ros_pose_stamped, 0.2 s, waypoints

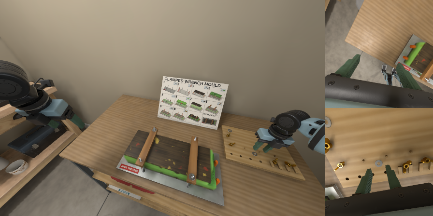R 441 -496 71, -1 0 -100, -27 -96 0, 34. L 426 359 269, 21 1 -98, 1 -100 -1, 90. Base. Head 0 40. Camera 154 0 582, 77 0 -64, 0 -100 0
right_pose: {position: {x: 0.4415, y: -0.4964, z: 0.0714}, orientation: {x: 0.991, y: -0.137, z: -0.003, w: 0.001}}
right_gripper: {position: 0.0337}
left_pose: {position: {x: 0.4264, y: 0.3589, z: 0.2690}, orientation: {x: -0.994, y: -0.002, z: -0.108, w: 0.005}}
left_gripper: {position: 0.0904}
base: {forward: 0.0000, left: 0.0000, turn_left: 0.000}
head: {pan: 0.002, tilt: 0.699}

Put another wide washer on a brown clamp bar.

right_pose: {position: {x: 0.4415, y: -0.4964, z: 0.0584}, orientation: {x: 0.991, y: -0.137, z: -0.003, w: 0.001}}
left_pose: {position: {x: 0.4263, y: 0.3588, z: 0.2689}, orientation: {x: -0.994, y: -0.002, z: -0.108, w: 0.005}}
